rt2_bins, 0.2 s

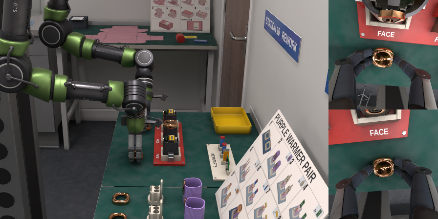R 320 -105 17, 0 -2 -100, 1 -100 2, 43, tips 0 -30 145, 12 30 146, -12 30 146. L 337 116 16, 0 2 -100, 1 -100 -2, 43, tips 0 30 144, 12 -31 147, -12 -30 147. Base. Camera 410 -1378 706, 0 92 -39, 100 1 1

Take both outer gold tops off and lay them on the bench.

0 128 128 128 128 128 128 156 128 121 129 128 134 129 128 134 129 128 128 128 128 128 128 158 128 135 129 128 122 129 128 122 129 128 128 128
